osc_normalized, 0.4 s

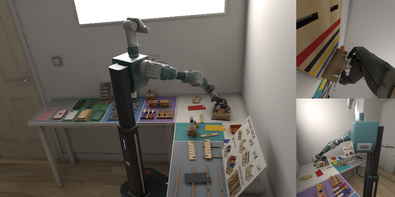R 486 -395 65, -83 -38 -41, 41 -91 0, 29, tips 16 16 107, 16 78 108, 7 43 73, -10 40 64, -21 39 57. Base. Camera -1025 -1275 1115, 60 66 -46, 70 -71 -11

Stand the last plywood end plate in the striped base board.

[0.039, 0.021, 0.100, 0.000, 0.000, 0.000, 0.38, 0.000, 0.000, 0.000, 0.000, 0.000, 0.000, 0.000, 0.000, 0.000, 0.000, 0.000, 0.000, 0.000, 0.000, 0.000, 0.000, 0.000, 0.000]
